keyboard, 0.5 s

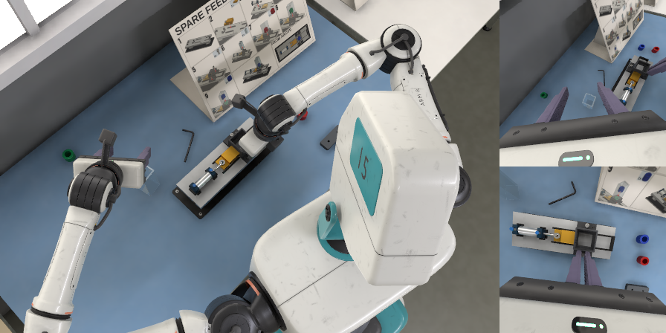R 56 1108 503, -13 98 12, 69 0 73, 8. L -230 979 435, 4 77 64, 100 0 -5, 72. Base. Camera 1197, 4 92 38, 100 -4 0

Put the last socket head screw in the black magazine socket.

R> f8 x8
